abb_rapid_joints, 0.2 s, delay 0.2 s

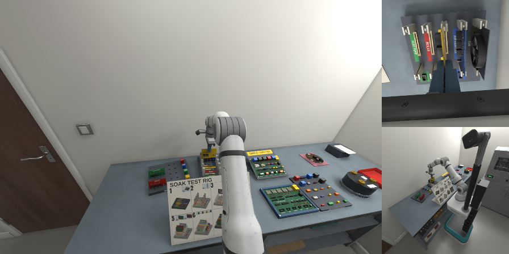R joints 9 44 74 0 61 -94, 702 -102 200, 1 0 -100, 100 -8 1, 0. Torso joints 583. Base. Camera 14 136 791, 86 -13 -49, -15 -99 0
MoveAbsJ [9.0,43.9,74.4,0.1,61.3,-94.3], vmax, fine, tool0;
g_MoveTo 0.4;
Set_torso [583.4];
Set_base [0.0,0.0,0.0];

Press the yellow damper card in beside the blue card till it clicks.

MoveAbsJ [10.5,45.0,74.2,0.2,60.4,-95.1], vmax, fine, tool0;
